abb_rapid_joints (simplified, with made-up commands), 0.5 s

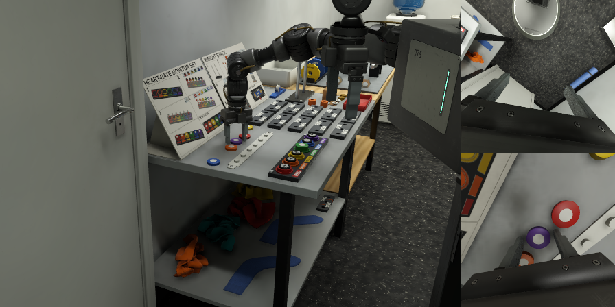R joints 82 60 -113 52 -63 15 -24, 480 -665 13, 0 0 -100, -94 -34 0, 60. L joints 155 13 -124 125 -39 43 -158, 371 110 385, 0 0 -100, 0 100 0, 110. Torso joints 745. Base. Camera 696 990 656, -11 -92 -39, -99 11 2
T_ROB_R: MoveAbsJ [82.3,60.2,-113.4,51.9,-63.4,15.1,-24.2], v10, fine, tool0;
T_ROB_R: g_MoveTo 59.9;
T_ROB_L: MoveAbsJ [154.7,13.1,-124.4,125.4,-39.5,42.6,-157.6], v10, fine, tool0;
T_ROB_L: g_MoveTo 110.0;
Set_torso [745.3];
Set_base [0.0,0.0,0.0];

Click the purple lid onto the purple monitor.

T_ROB_R: MoveAbsJ [82.2,60.6,-113.1,52.7,-63.0,14.3,-23.8], v10, fine, tool0;
T_ROB_R: g_MoveTo 5.8;
Set_base [-0.1,0.0,0.0];
